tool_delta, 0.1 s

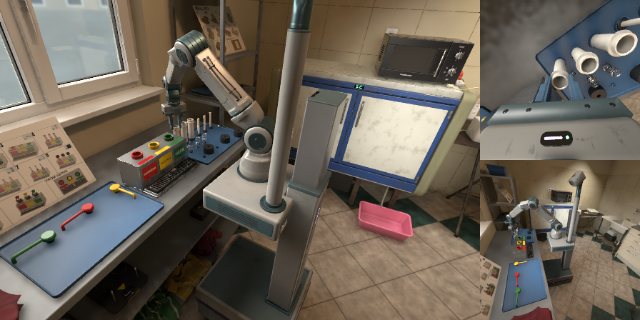R -306 552 1205, 0 100 0, 84 0 54, 31. Base. Camera 1483, 2 52 85, 100 -5 0

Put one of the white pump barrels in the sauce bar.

R499500479500500500490 B500500500
